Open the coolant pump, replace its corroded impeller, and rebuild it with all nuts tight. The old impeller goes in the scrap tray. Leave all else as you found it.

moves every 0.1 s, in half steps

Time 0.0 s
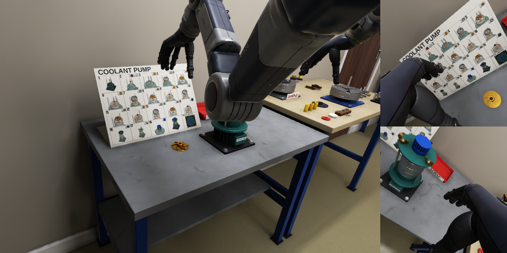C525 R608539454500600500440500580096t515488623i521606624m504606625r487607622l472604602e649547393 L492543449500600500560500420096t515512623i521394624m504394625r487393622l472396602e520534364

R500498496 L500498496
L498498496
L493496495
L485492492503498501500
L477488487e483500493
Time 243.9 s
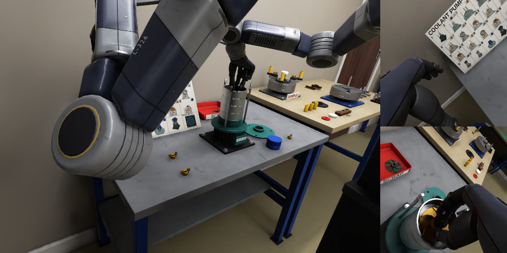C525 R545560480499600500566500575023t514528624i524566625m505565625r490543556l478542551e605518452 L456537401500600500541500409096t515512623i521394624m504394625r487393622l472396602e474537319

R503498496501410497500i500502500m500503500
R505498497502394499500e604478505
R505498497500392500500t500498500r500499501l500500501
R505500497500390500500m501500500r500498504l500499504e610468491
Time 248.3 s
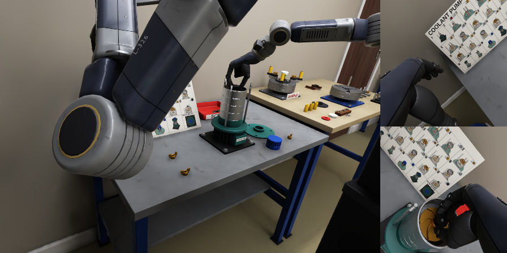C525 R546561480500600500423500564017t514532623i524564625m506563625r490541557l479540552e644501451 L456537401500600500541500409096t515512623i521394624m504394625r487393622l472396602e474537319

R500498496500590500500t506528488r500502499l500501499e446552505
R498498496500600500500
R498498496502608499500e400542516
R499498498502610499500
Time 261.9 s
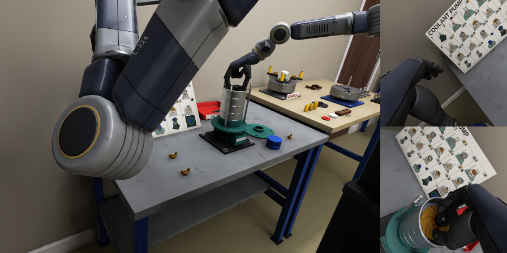C525 R546561480501600500406501533029t515525625i524569626m506569625r490540565l479539559e645492453 L456537401500600500541500409096t515512623i521394624m504394625r487393622l472396602e474537319

R500496500501436502500
R500498500501434502500e477550498
R500500500500428500500
R501500497500414500500
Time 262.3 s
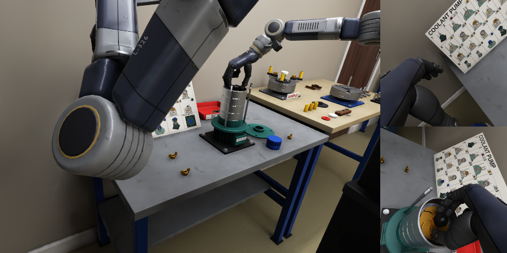C525 R546561481500600501401500483029t515525625i524569626m506569625r490540566l479539560e640500454 L456536401500600500541500409096t515512623i521394624m504394625r487393622l472396602e474537319

R501500497500402500500
R500500500500394500500e396488533
R500498500502392499500
R499498498502390499500
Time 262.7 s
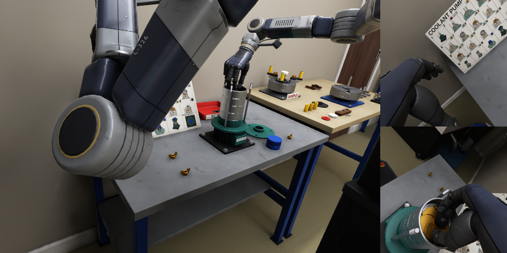C525 R546561481499600500442500419029t515525625i524569626m506569625r490540566l479539560e620499460 L456537401500600500541500409096t515512623i521394624m504394625r487393622l472396602e474537319

R500498496501400497500e379474510
R500496496501440497500
hold
hold
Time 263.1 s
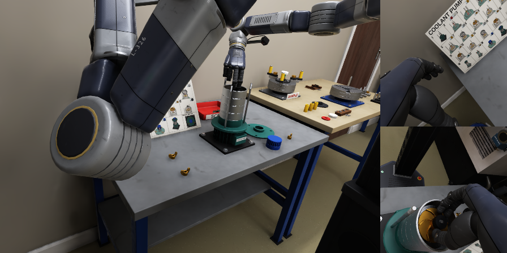C525 R545561480500600500485500401029t515525625i524569626m506569625r490540566l479539560e604496461 L456537401500600500541500409096t515512623i521394624m504394625r487393622l472396602e474537319

R505500502
hold
hold
Rt500506500i500493500m500495500
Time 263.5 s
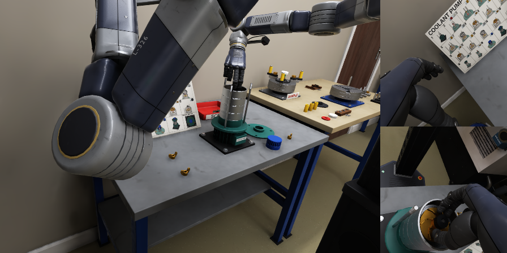C525 R546561480500600500485500401029t515525625i524569626m506569625r490540566l479539560e604496461 L456537401500600500541500409096t515512623i521394624m504394625r487393622l472396602e474537319

hold
R502498499501504502500t500506500m500495500
R502498499501512502500t500506498i499496498m500498498
R502500499500548500500t502519493i498490496m500492496r500500498l500501498
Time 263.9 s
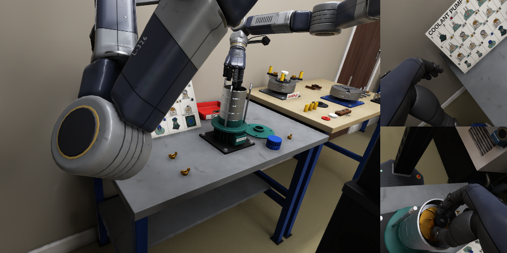C525 R546561480500600501481500402020t515529625i524564626m506565625r490540566l479539560e605496461 L456537401500600500541500409096t515512623i521394624m504394625r487393622l472396602e474537319

R503500501500586500500t503529488i497484494m500487494r500500497l501500497e593520493
R504498500501604502500t504531487i497483494m499486494r500500497l501500497
R505498497501608502500i497482494m499485494r500500497l501500497e615520474
R504498498499608503500r500500497
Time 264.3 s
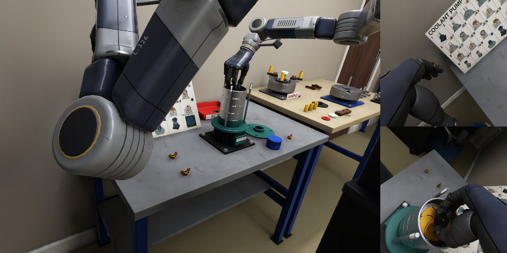C525 R546561481500600501421501439017t514531624i524563625m505563624r490540562l479539556e628501457 L456536401500600500541500409096t515512623i521394624m504394625r487393622l472396602e474537319

R502498499499604503500t505530487i497482493r500500497l500500498e588498470
R502498499500592500500r500500497l500500498
R502498499500578500500t504529488m500487494l500501498
R502498499500572500500t504528489i497483494r500501497l500501498
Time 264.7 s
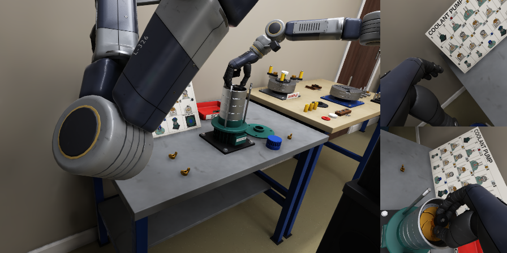C525 R546561480500600500400500504017t514531624i524563625m505563625r490540559l479540553e643499453 L456537401500600500541500409096t515512623i521394624m504394625r487393622l472396602e474537319

R503498496500570500500e516484496
R503498496500568500500t504527489i497484494m500488495l500501499
R503498496500566500500t504525490m500489495r499501499l500501499
R501498497500572500500i498485495
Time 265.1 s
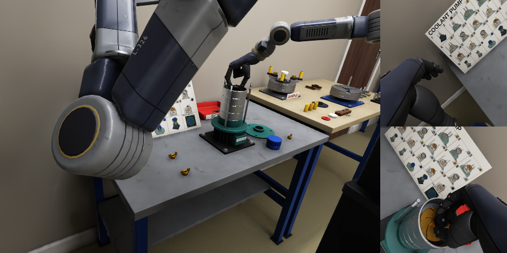C525 R546561480500600500415500553017t514531624i524563626m505563625r490541557l478541552e645498452 L456537401500600500541500409096t515512623i521394624m504394625r487393622l472396602e474537319

R501498497500582500500t504524491r499501499l500501499
R501498497500592500500t504525490r500502499
R499498498500600500500e422550511
R499498498500606500500t504524491
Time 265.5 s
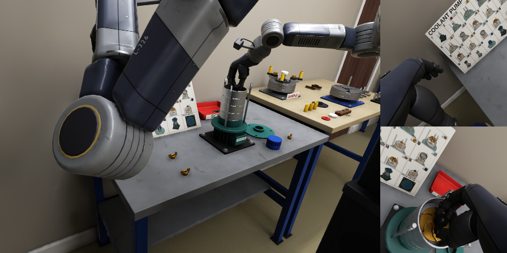C525 R546561480499600500466500594017t514531624i525563626m505563625r490543556l478542551e635509452 L456536401500600500541500409096t515512623i521394624m504394625r487393622l472396602e474537319

R499498498502610499500e387534513
R500498500499610498500
R500498500499610498500e387520500
R502498499499596498500t504516495i498491497m500493498
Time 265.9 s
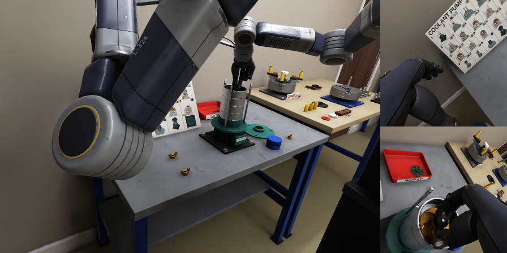C525 R546561480498600501546500589017t513531624i525562625m505563624r490543556l478542551e612516453 L456537401500600500541500409096t515512623i521394624m504394625r487393622l472396602e474537319

R502498499499556498500t502504499i499498499m500498499
R502498499499522498500t501499500i500502500m500501500
R504498498499508498500t501498500i500503500m500502500
R504498498499490498500t501498500i500504500m500503500
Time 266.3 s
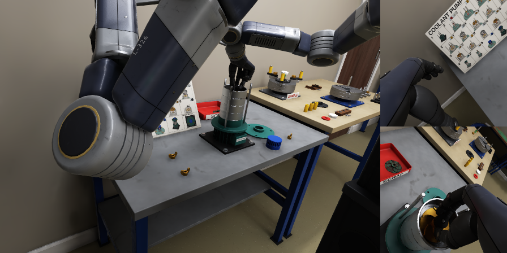C525 R546561480499600501568500573022t512528624i525564625m505565625r490543556l478542551e604517452 L456537401500600500541500409096t515512623i521394624m504394625r487393622l472396602e474537319

R501500497499446498500t501497500i500505500m500504500r500499501l500500501e545490508
R503500496499408498500t502497500r500498504l500498504
R506500495499394498500i499502500m501501500l500499503e604476505
R506498495500390500500r500499506l500499504e610468500
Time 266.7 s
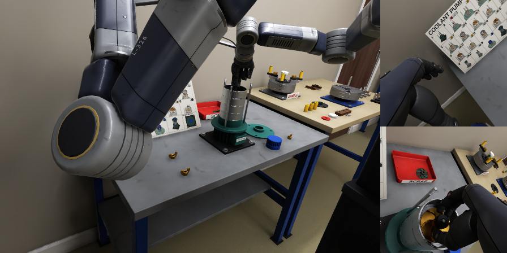C525 R545561480500600501517499599029t514525624i525569625m506569625r490541559l478540554e620514454 L456537401500600500541500409096t515512623i521394624m504394625r487393622l472396602e474537319

R505500497498390501500m501500500l500500503e610464491
R504500498498392501500r500500504l500500503
R502498499500400500500r500500502e578452489
R502500499500406500500r500500502l501500501e554426504
